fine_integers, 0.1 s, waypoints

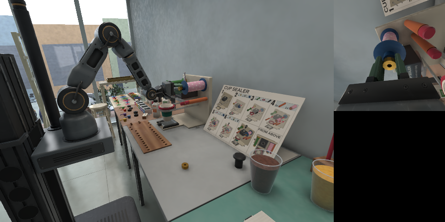R 614 56 275, 100 -2 0, 0 12 -99, 29. Base. Camera 152 -766 452, 39 87 -32, 90 -43 -7
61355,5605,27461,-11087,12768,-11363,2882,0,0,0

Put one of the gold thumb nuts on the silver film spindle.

61602,5672,27533,-6046,14892,-6348,1882,46,0,-1
